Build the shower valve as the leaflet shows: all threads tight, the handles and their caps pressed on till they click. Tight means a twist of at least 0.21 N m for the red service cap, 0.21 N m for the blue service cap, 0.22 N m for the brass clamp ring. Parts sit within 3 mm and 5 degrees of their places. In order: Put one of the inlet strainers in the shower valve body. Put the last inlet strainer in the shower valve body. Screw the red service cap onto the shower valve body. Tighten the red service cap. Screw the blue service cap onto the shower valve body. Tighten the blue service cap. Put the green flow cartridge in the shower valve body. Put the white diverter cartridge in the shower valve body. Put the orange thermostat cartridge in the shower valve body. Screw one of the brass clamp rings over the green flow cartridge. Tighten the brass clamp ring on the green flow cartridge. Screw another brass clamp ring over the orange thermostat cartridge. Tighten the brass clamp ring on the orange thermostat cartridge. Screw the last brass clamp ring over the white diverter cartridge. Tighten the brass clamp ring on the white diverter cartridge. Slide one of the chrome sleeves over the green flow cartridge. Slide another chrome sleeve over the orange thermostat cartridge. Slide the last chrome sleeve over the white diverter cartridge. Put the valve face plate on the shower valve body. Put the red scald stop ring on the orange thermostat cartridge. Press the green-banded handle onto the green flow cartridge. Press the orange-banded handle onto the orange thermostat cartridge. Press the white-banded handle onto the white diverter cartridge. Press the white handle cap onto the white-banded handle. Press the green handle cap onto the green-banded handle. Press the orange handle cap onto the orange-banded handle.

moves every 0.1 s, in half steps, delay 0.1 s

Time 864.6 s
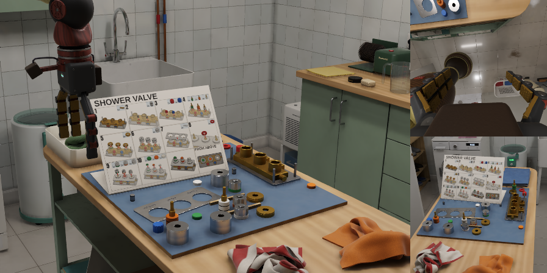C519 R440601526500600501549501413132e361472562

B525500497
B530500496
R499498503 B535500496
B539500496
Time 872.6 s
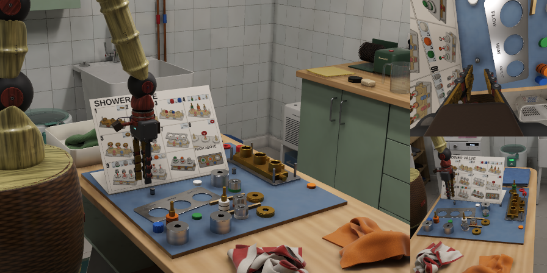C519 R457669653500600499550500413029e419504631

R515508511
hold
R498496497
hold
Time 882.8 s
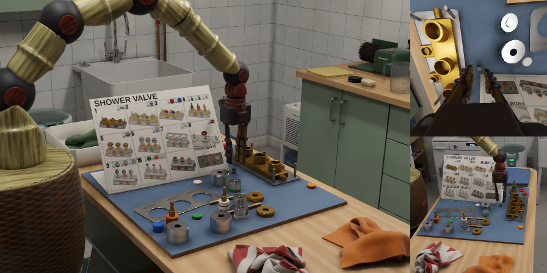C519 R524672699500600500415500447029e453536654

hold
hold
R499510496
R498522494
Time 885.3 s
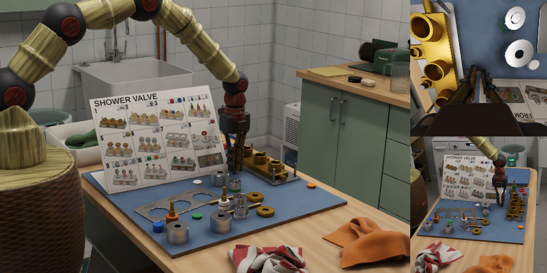C519 R524679698500600500415500447012e455540656

R514418500
R527408501500504500500
R559416505500504500500
R586440509499504503500
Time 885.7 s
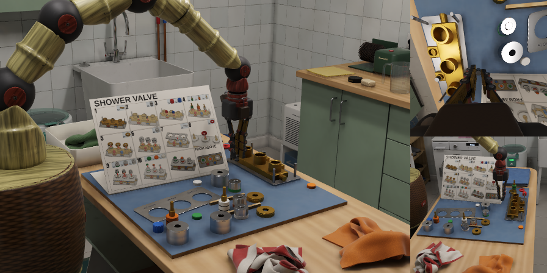C519 R527665699501600500414501448012e452534653

R606472512499504503500
R613494512500506500500
R603518512
R588532508501504497500
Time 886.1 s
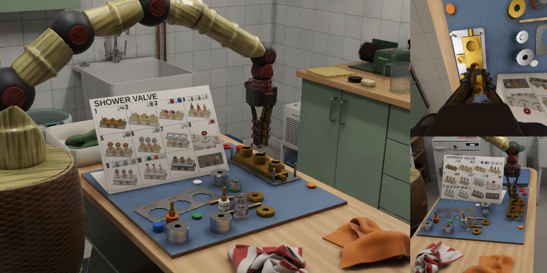C519 R548657702499600499413498451012e463546654

R554544504
R524544500502502496500
R503528498
R497508495
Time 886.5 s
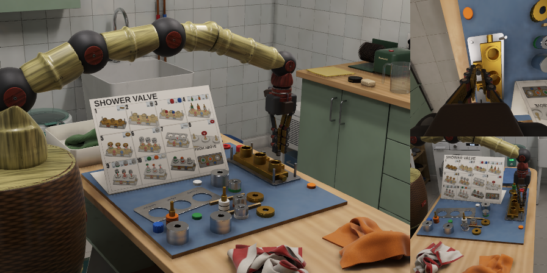C519 R561666704499600499412499453012e471565656

hold
hold
hold
R498504497
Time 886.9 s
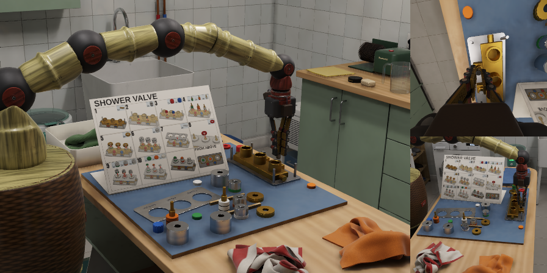C519 R561667704500600500412500453012e471566656

R496506498
R494508499
R494504499
R495504496
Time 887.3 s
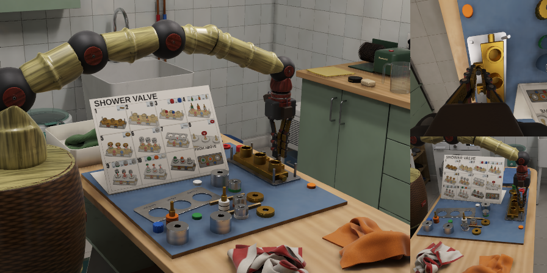C519 R561669704500600500412500453012e471567656

R497506495
R497508495
R497496495
R498494497
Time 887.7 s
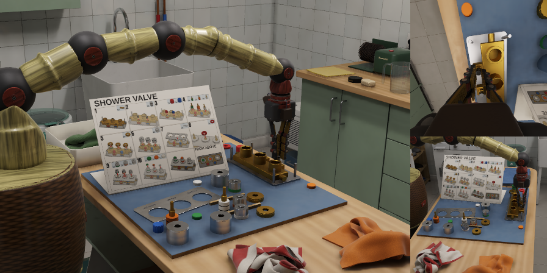C519 R561670704500600500412500453012e471567657

hold
hold
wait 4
R498494497
R498492497
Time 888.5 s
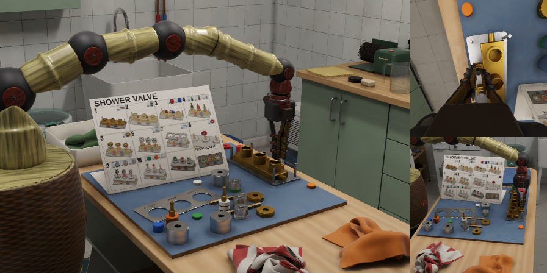C519 R561670704500600500412500453012e471567656

hold
R495496496
R495500496
R498502497
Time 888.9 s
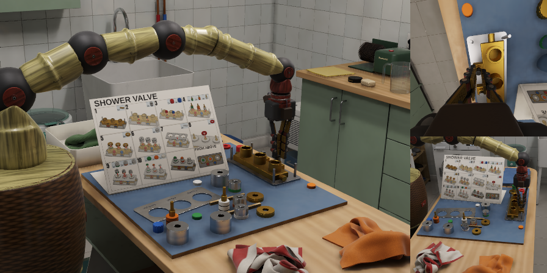C519 R561670704500600500412500453012e471567656

R498504497
R498506497
R498510497
R498492497
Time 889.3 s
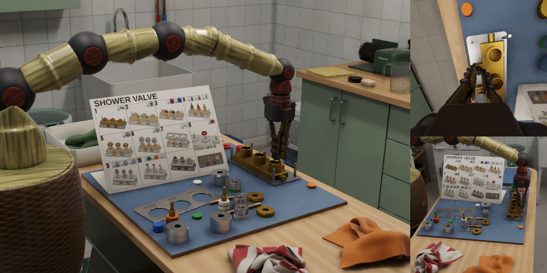C519 R561671704500600500412500453012e471568657

hold
hold
hold
hold
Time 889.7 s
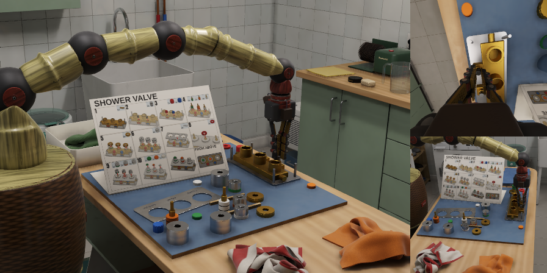C519 R561670704500600500412500453012e471567657

hold
hold
R498494497
R498492497
hold
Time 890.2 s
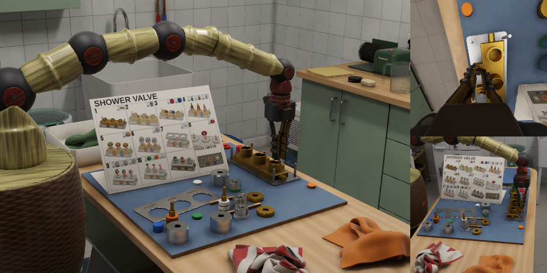C519 R561670704500600500412500453012e471567656

R495496496
R495500496
R497502495
R498504497
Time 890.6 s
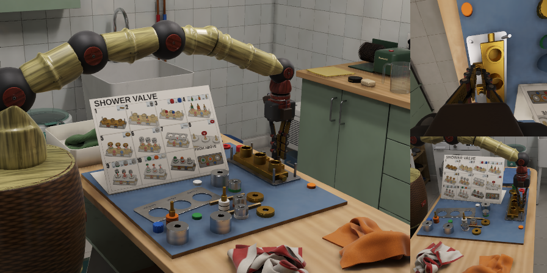C519 R561670704500600500412500453012e471567656

R498506497
R498506497
R498506497
R498506497
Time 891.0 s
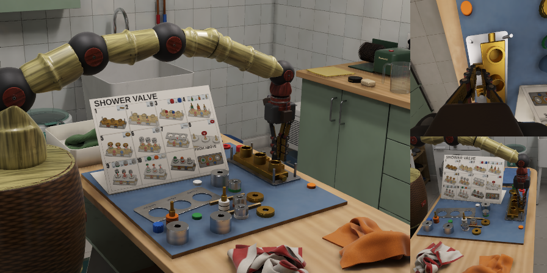C519 R561672704500600500412500453012e471568657

hold
R498496497
hold
hold
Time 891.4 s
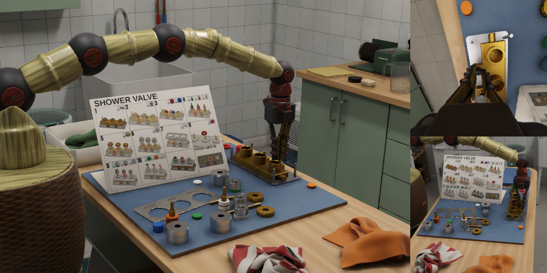C519 R561672704500600500412500453012e471569657

hold
hold
hold
R498496497500500500510
hold
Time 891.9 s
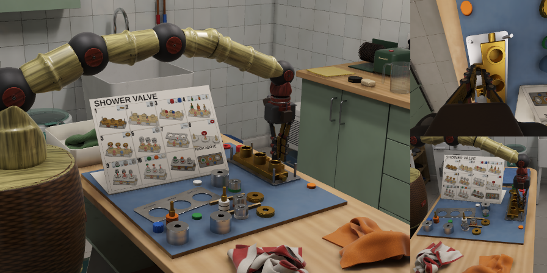C519 R561672704500600500412500453012e471569657

hold
hold
hold
hold
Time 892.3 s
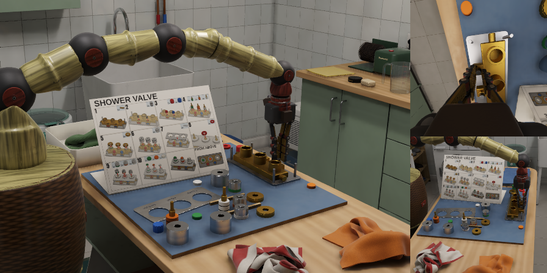C519 R561672704500600500412500453017e471569657

R495496496
hold
R495488496500498500500
R496470498500492500500
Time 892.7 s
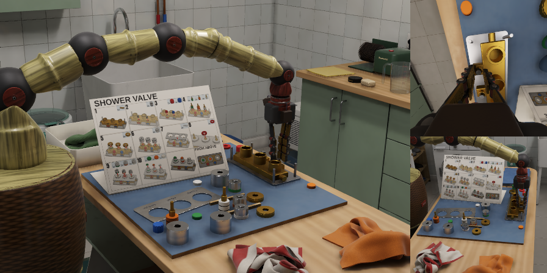C519 R561672704500600500412500453022e471568657

R490454510500474500522
R477446530500444500500
R461450553500420500500
R454462571500408500500
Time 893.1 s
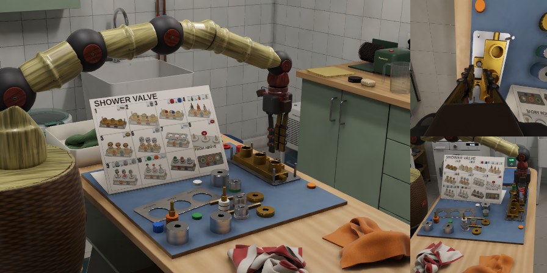C519 R558663708500600500428500430022e469564658

R451478577500406500500
R449490578498404501500
R449494578500404500500
R449496578501406502500
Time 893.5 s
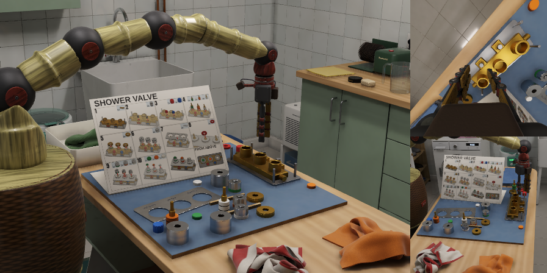C519 R548660725500600499490499401044e464562666

R448500577501406502500
R448508577500406500500
R452516574500408500500
R456528567500410500500
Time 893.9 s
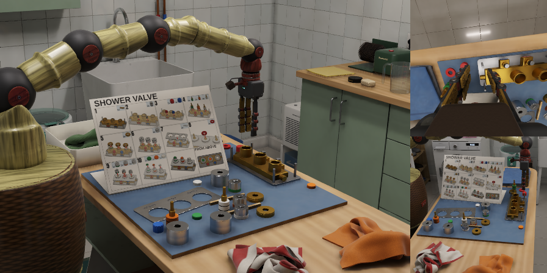C519 R538661743500600500555500417044e459566675

R465540548501422502500
R480540524503446501500
R491528504502470499500
R494510495
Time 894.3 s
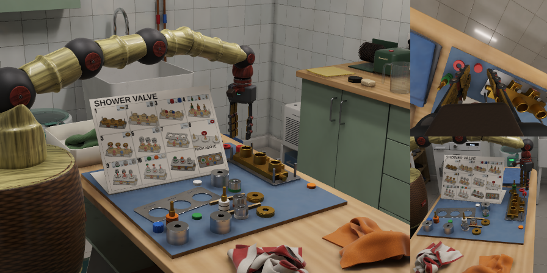C519 R532670752499600499588500452044e456576681

R494500495
hold
hold
R495510493
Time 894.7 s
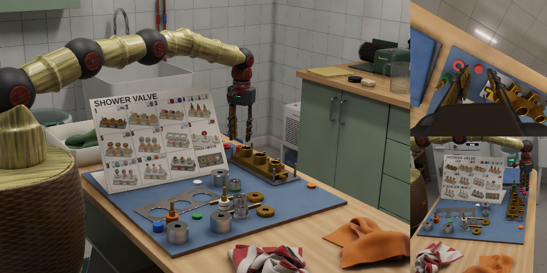C519 R532671752500600500589500454044e456576682

R494524492
R493532490
R495528493
R495520493
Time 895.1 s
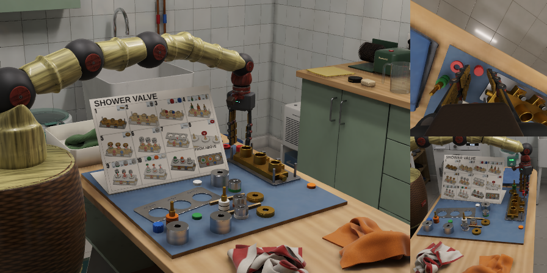C519 R532676752500600500589500454044e456579682

R495512493
hold
hold
R495496496500500500473
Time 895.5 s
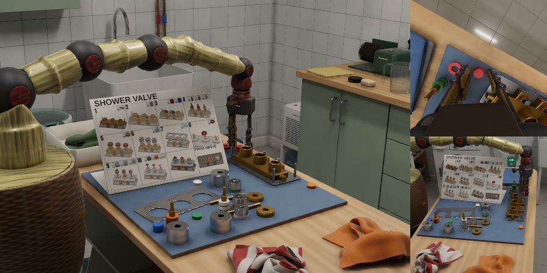C519 R532679752500600500589500454044e457581682

R495496496
hold
hold
hold
